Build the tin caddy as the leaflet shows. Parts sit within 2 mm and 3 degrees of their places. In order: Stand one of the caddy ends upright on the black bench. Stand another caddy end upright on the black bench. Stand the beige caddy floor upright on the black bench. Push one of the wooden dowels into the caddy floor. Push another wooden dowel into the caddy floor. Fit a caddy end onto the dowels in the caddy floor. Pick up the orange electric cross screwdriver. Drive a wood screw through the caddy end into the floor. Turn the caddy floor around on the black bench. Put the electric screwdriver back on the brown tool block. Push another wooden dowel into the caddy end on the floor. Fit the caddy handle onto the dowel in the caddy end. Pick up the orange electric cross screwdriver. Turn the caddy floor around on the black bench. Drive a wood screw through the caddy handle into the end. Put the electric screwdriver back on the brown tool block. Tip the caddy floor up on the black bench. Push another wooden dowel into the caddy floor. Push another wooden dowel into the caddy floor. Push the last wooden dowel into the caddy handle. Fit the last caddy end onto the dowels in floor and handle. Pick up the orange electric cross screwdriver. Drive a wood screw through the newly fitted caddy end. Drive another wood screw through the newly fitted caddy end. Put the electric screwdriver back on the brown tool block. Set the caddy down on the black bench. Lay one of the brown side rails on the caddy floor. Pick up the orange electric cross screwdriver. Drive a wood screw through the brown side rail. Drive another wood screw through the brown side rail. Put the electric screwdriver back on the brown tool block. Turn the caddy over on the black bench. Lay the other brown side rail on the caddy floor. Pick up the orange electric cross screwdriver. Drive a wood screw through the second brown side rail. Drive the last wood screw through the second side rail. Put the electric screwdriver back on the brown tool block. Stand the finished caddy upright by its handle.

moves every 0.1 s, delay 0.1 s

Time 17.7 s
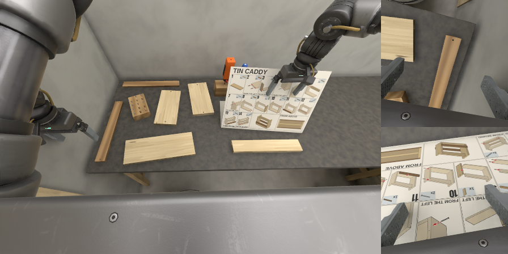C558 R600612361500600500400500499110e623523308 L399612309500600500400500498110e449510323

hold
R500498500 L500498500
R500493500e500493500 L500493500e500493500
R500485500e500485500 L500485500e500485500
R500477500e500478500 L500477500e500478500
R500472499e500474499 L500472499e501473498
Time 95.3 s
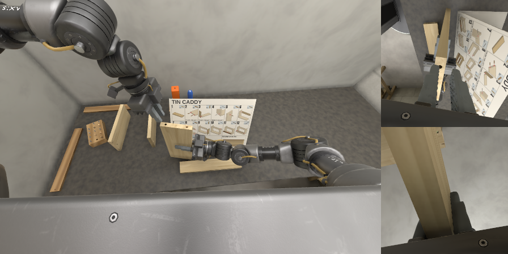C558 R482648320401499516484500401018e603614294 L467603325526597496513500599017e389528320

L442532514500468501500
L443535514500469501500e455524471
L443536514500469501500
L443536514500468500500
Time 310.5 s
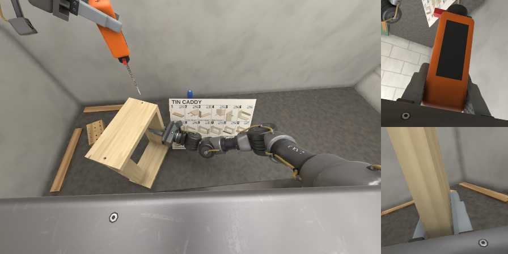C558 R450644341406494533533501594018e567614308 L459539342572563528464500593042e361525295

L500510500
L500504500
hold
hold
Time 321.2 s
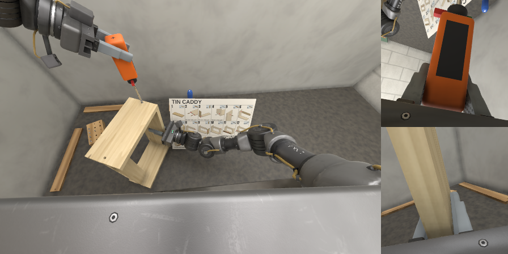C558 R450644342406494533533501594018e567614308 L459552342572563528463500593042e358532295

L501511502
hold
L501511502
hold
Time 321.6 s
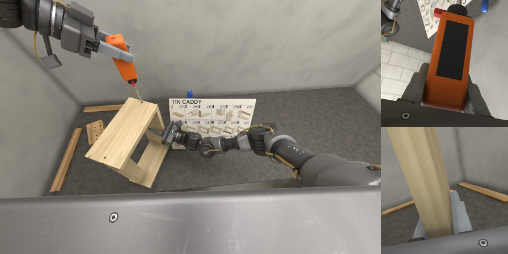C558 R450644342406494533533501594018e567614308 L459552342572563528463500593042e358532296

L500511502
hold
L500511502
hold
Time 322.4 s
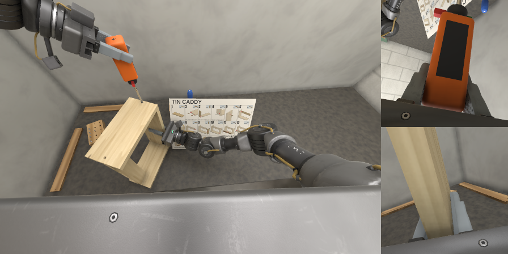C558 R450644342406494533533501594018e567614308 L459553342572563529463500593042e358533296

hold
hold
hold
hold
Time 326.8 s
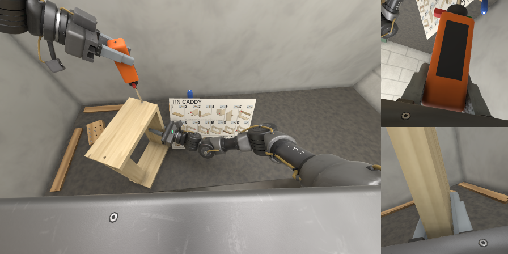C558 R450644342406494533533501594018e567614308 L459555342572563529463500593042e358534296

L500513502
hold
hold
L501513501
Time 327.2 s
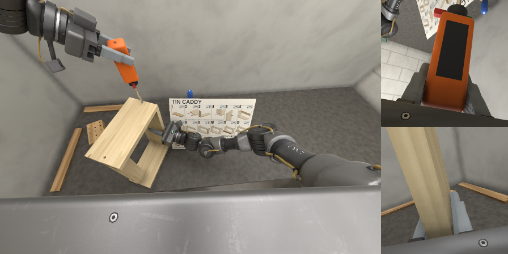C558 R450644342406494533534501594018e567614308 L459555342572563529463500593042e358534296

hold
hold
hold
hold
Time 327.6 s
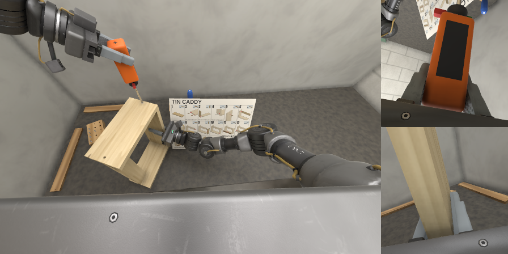C558 R450644342406494534534501594018e567614308 L459555342572563529463500593042e358534295

hold
hold
hold
hold
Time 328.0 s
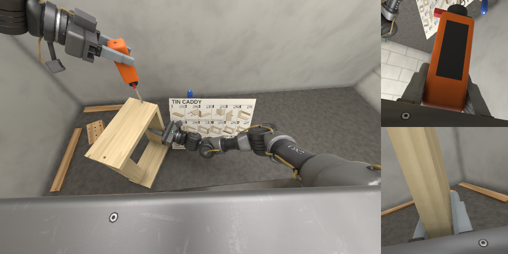C558 R450644342406494534534501594018e567614308 L459555342572563529463500593042e358534296

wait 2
L501507502
L501502502
L502492503500502501500
L504483505503500499500
L513479517512498493500e501500502
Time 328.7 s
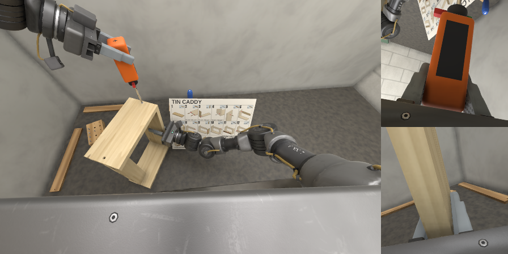C558 R450644341406494533533501594018e567614307 L460552343572563528464499593042e359532296

L523479531520497486500
L524472544526494481500
L517463553528489478500
L500459557526483477500
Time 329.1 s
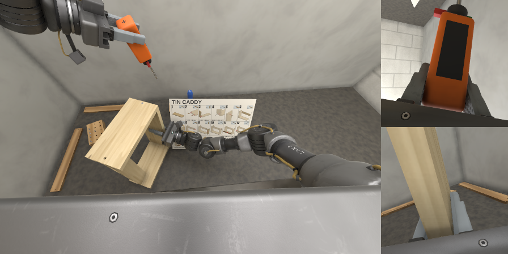C558 R450645341406494533533501594018e567614307 L468541358580533550454480587042e360541299

L481463556522478477500
L462474553516474479500e497531495
L448487549510472482500
L440501542505472485500
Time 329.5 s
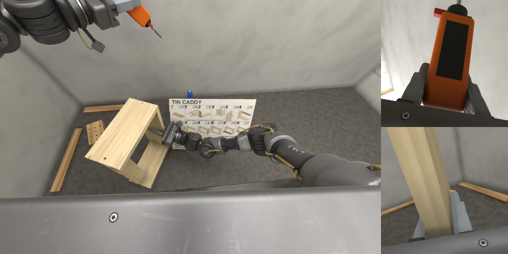C558 R450644341406494533533501594018e567614308 L454531382559496580420481558042e359553298

L436512535501473487500
L435522528498475489500
L435528523496476491500e491516484
L436534516494477492500e491513483
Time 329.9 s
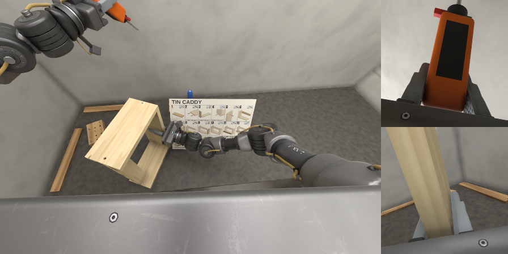C558 R450644341406494533533501594018e567614308 L432538392532492594405493532042e356562292

L438538511492478493500e491510483
L440543506490479493500e491508483
L442546502490480494500e491506483
L445549497489482495500
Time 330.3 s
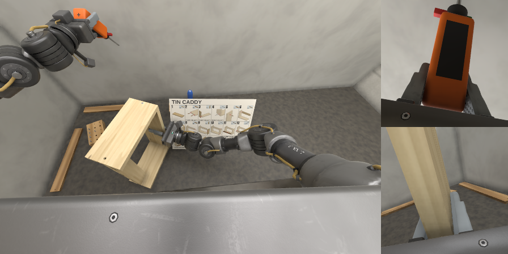C558 R450644341406494533533501594018e567614308 L408555396504503600400504504042e352565286

L447549493488483496500
L450551489487484496500
L452552485487484496500
L455553481487485496500
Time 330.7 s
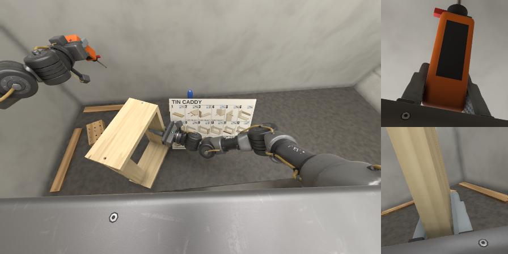C558 R450644341406494533533501594018e567614308 L388576392482521596402508480042e349567279

L458553478487486496500
L460554474486486496500e493499487
L461554471485487496500e495497489
L464553467485487496500
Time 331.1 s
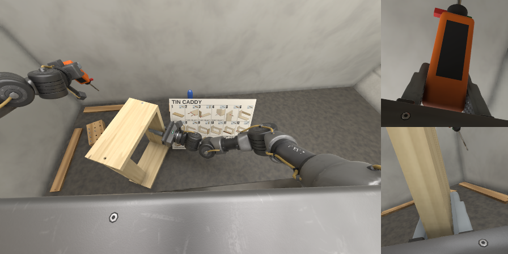C558 R450644341406494533533501594018e567614308 L371597382467540585408507461042e346567273

L467552465485488496500
L470552462485488496500
L472551461485489496500
L478547468488491496500
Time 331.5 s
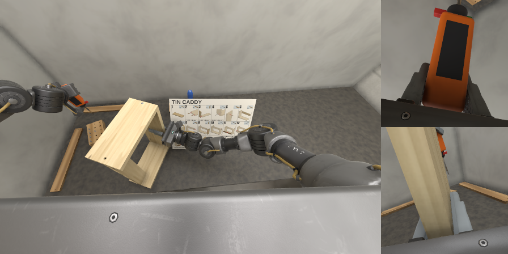C558 R450644341406494533533501594018e567614308 L358618368457558569416502446042e345568270

L485541479492494497500
L494530490496497499500
L499519496
L500509499
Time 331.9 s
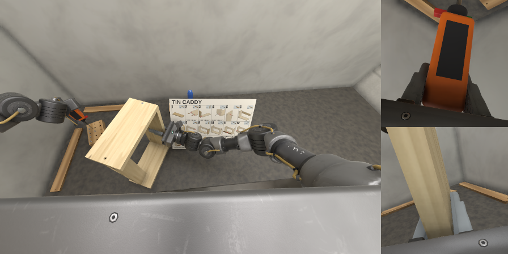C558 R450644341406494533533501594018e567614308 L354631362454564562419500441042e345571268

hold
hold
L501499500
hold
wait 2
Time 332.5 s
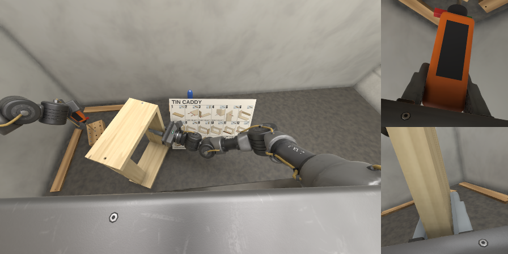C558 R450644341406494533533501594018e567614308 L354632362454564562419500441042e345572268

hold
hold
L500500501
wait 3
L500501500
L500503500
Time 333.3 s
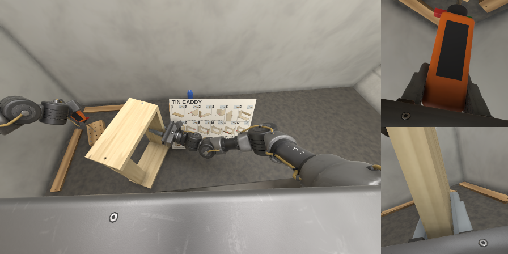C558 R450644341406494533533501594018e567614308 L354632362454564562419500441042e345572268

L500505500
L500506500
L500506500
L501505500
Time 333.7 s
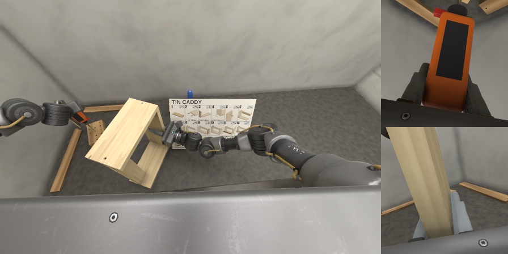C558 R450644341406494533533501594018e567614308 L354634362454564562419500441042e345572268

hold
hold
hold
hold
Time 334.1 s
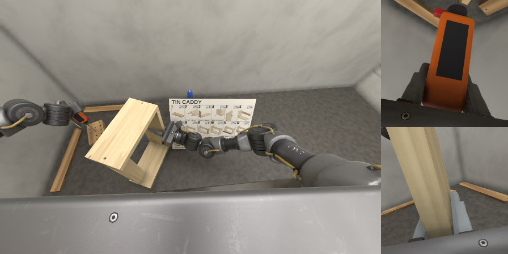C558 R450644341406494533533501594018e567614308 L354635362454564562419500441042e345573268

hold
hold
hold
hold
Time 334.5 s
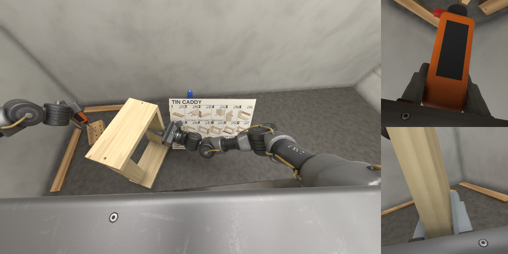C558 R450644341406494533533501594018e567614308 L354635362454563562419499441042e345573268

Le499495502
Le498490504
Le499486507
Le499485508
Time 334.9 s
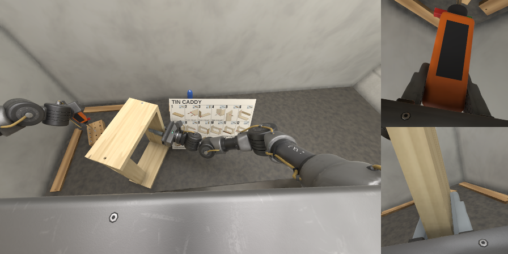C558 R450644341406494533533501594018e567614308 L354635362454563562419500441042e345569269

Le499484508
Le500485508
Le500485508
Le501485509
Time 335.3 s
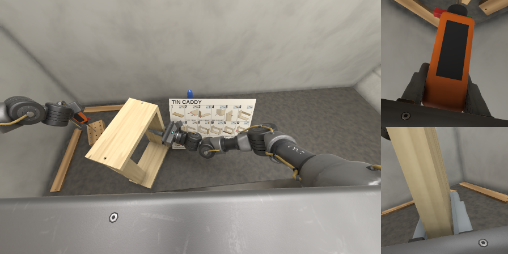C558 R450644341406494533533501594018e567614308 L354635362454563562419500441042e345563273

Le500483510
Le501484510
Le504484511
L500503500e504484511
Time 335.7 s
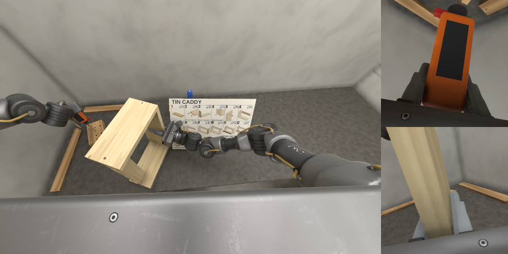C558 R450644341406494533533501594018e567614308 L354635362454563562419500441042e346557277

Le504483512
Le505481514
Le507481514
Le506485512
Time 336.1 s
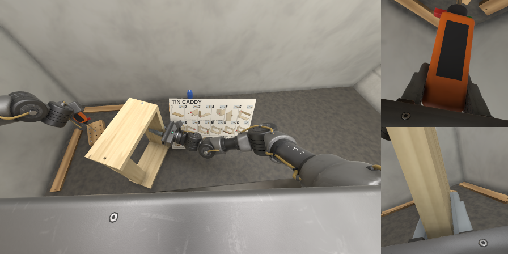C558 R450644341406494533533501594018e567614308 L354635362454563562419500441042e348550282

hold
hold
hold
hold
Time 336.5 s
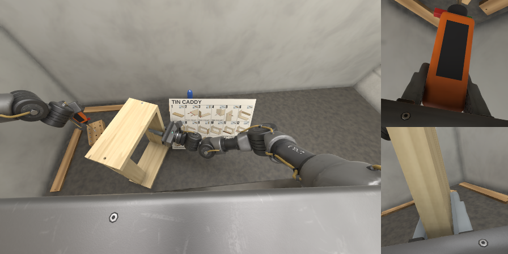C558 R450644341406494533533501594018e567614308 L354635362454563562419500441042e349547283

hold
hold
hold
hold
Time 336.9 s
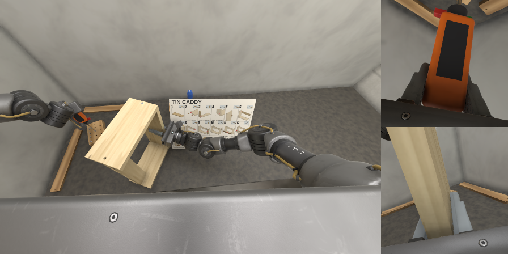C558 R450644341406494533533501594018e567614308 L354635362454563562419500441042e349547283

hold
hold
hold
hold
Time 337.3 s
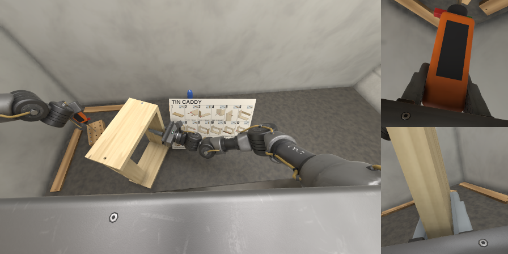C558 R450644341406494533533501594018e567614308 L354635362454563562419500441042e349547283

hold
hold
hold
hold
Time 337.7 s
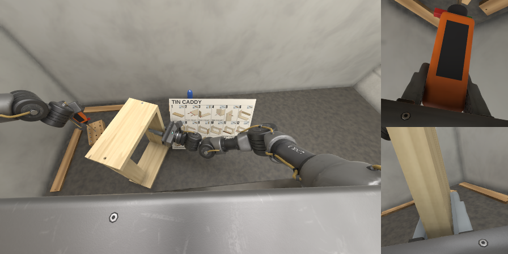C558 R450644341406494533533501594018e567614308 L354635362454563562419500441042e349547283

hold
hold
hold
hold
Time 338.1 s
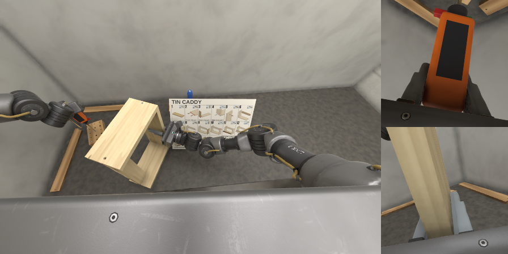C558 R450644341406494533533501594018e567614308 L354635362454563562419500441042e349547283

hold
hold
hold
hold
